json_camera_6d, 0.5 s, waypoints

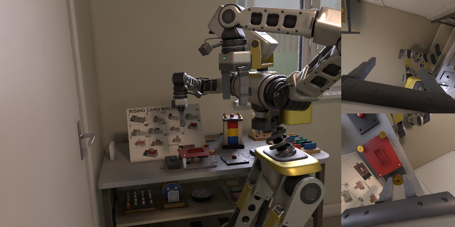R 57 46 1350, 7 99 15, -12 16 -98, 24. L 172 -43 773, 5 98 19, -15 -18 97, 110. Base. Camera 1293, -6 -98 -19
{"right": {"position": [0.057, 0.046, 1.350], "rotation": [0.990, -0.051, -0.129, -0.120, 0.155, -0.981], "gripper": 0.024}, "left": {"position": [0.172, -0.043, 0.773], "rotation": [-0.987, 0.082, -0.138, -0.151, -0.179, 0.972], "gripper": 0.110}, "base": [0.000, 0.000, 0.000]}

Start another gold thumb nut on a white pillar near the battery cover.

{"right": {"position": [0.062, 0.156, 1.360], "rotation": [0.789, -0.159, 0.593, 0.611, 0.116, -0.783], "gripper": 0.000}, "left": {"position": [0.172, -0.043, 0.773], "rotation": [-0.987, 0.082, -0.139, -0.151, -0.179, 0.972], "gripper": 0.110}, "base": [0.000, 0.000, 0.000]}
